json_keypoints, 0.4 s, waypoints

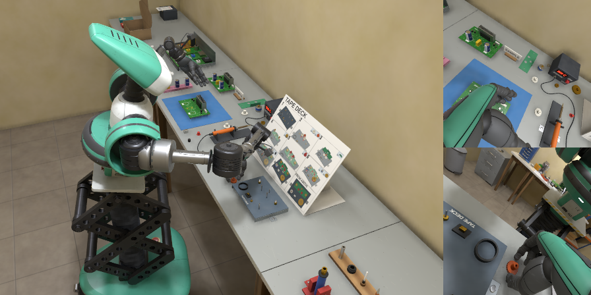R 425 -76 16, -7 -2 -100, -97 -23 7, 15, tips 16 26 124, 16 68 125, 6 44 75, -10 40 66, -21 39 60. L 365 425 203, 33 -72 -61, -53 -67 52, 96, tips 15 12 123, 21 -106 124, 4 -106 125, -13 -107 122, -28 -104 102. Base. Camera 127 -1288 1096, 16 79 -60, 98 -19 2
{"right": {"points": [432.7, -73.9, 135.9, 441.8, -72.2, 14.9, 407.7, -80.2, 17.4], "thumb": [15.7, 25.8, 124.2], "index": [15.6, 68.0, 125.0], "middle": [6.2, 43.7, 74.6], "ring": [-9.9, 39.9, 66.4], "little": [-21.2, 39.0, 59.6]}, "left": {"points": [325.6, 511.4, 275.9, 334.4, 385.5, 233.0, 395.6, 463.7, 173.0], "thumb": [15.1, 12.0, 123.1], "index": [21.1, -105.7, 124.2], "middle": [4.0, -106.2, 125.3], "ring": [-12.6, -106.9, 121.5], "little": [-28.1, -104.4, 102.2]}, "base": [0.0, 0.0, 0.000]}

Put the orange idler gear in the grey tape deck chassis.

{"right": {"points": [434.0, -73.8, 139.7, 438.1, -73.1, 19.0, 412.1, -79.3, 21.1], "thumb": [14.7, 32.1, 124.3], "index": [14.9, 62.7, 125.1], "middle": [6.1, 44.1, 74.0], "ring": [-9.9, 39.9, 66.5], "little": [-21.0, 39.0, 59.5]}, "left": {"points": [326.0, 511.3, 276.0, 334.7, 385.4, 233.1, 395.9, 463.6, 173.1]}}
